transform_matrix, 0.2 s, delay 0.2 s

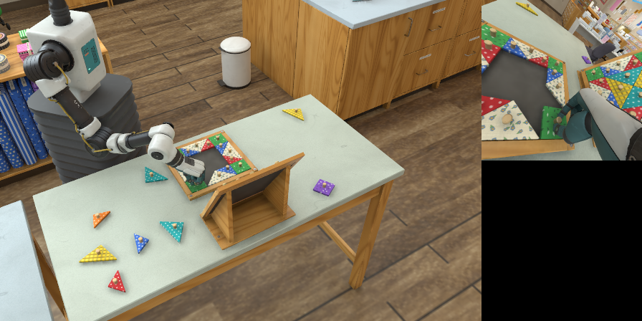R 540 -188 34, 0 0 -100, 91 41 0, 3, tips 15 33 125, 16 59 126, 6 44 66, -10 41 59, -22 40 54. Base. Camera 1073 -1209 1182, -24 70 -68, 95 31 -2
matrix: -0.406 0.914 0.000 0.540 0.914 0.406 0.003 -0.188 0.002 0.001 -1.000 0.034; gripper: 0.003; thumb: 0.015 0.033 0.125; index: 0.016 0.059 0.126; middle: 0.006 0.044 0.066; ring: -0.010 0.041 0.059; little: -0.022 0.040 0.054
base: 0.000 0.000 0.000

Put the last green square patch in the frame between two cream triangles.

matrix: -0.406 0.914 0.000 0.540 0.914 0.406 0.002 -0.190 0.002 0.000 -1.000 0.048; gripper: 0.022; thumb: 0.015 0.021 0.124; index: 0.015 0.073 0.126; middle: 0.007 0.042 0.070; ring: -0.010 0.041 0.063; little: -0.022 0.040 0.055
